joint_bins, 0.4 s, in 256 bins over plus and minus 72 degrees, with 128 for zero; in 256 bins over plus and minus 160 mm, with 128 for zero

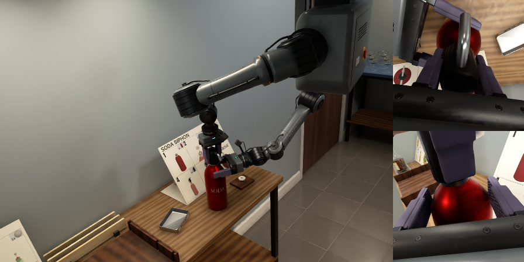R joints 15 4 -80 61 31 13 -151, 422 175 979, 69 72 -8, 73 -69 1, 87. L joints 70 36 -98 99 -73 -19 122, 422 173 1033, 0 0 -100, 49 87 0, 48. Torso joints 666. Base. Camera -288 1211 1768, 54 -72 -43, -82 -56 -11

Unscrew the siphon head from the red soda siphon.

128 128 128 128 128 128 128 210 124 128 134 127 124 126 189 102 128 128 128 128
